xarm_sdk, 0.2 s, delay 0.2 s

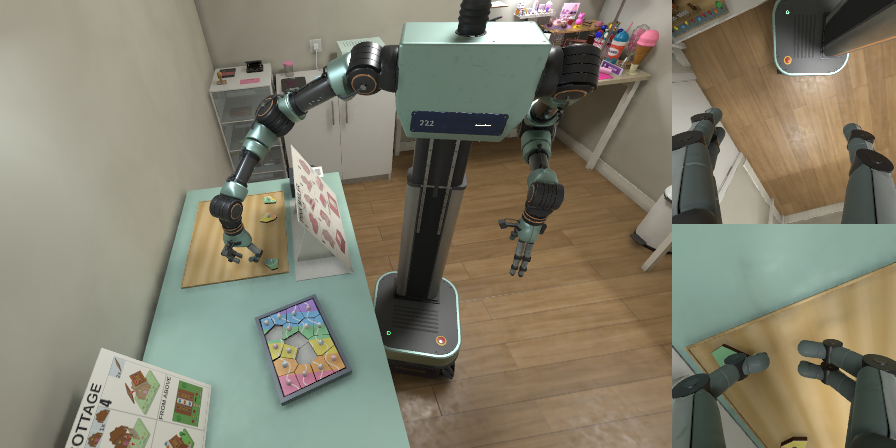R 306 -613 50, -1 0 -100, 2 -100 0, 27, tips 0 -23 129, 12 21 131, -12 21 130. L 177 242 84, -1 -3 -100, -100 7 1, 126, tips 0 75 145, 12 -74 147, -12 -74 147. Base. Camera 984 -123 930, -70 -18 -69, -19 98 -5
right.set_servo_cartesian([306.3, -612.6, 50.1, -179.9, 0.5, 1.0])
right.set_gripper_position(179)
right.move_thumb(0.0, -22.7, 129.0)
right.move_index(11.5, 21.1, 130.7)
right.move_middle(-11.5, 20.9, 130.3)
left.set_servo_cartesian([177.1, 242.3, 84.2, 179.6, -1.9, -93.8])
left.set_gripper_position(850)
left.move_thumb(0.0, 75.1, 145.4)
left.move_index(11.5, -74.1, 146.5)
left.move_middle(-11.5, -74.1, 146.5)
base.move(0.0, 0.0, 0.0)

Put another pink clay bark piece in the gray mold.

right.set_servo_cartesian([301.2, -612.9, 51.5, -179.9, 0.1, 1.0])
right.set_gripper_position(182)
right.move_thumb(0.0, -22.6, 129.0)
right.move_index(11.5, 21.2, 130.6)
right.move_middle(-11.5, 21.0, 130.3)
left.set_servo_cartesian([172.4, 242.1, 85.3, 179.9, -1.9, -93.9])
base.move(-70.8, 7.2, -11.6)
